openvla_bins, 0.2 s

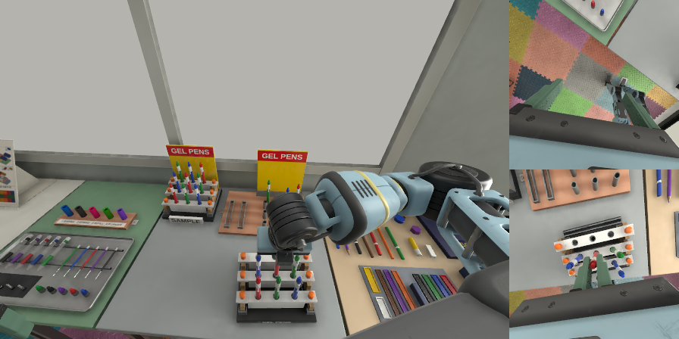R 61 212 492, 0 61 79, 100 0 -1, 11. L -447 280 314, -1 80 59, 96 -16 22, 110. Base. Head -16 36. Camera 648, 0 -81 -59

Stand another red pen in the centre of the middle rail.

128 136 135 128 128 129 19 128 128 128 128 128 128 255 128 128 128 128 128
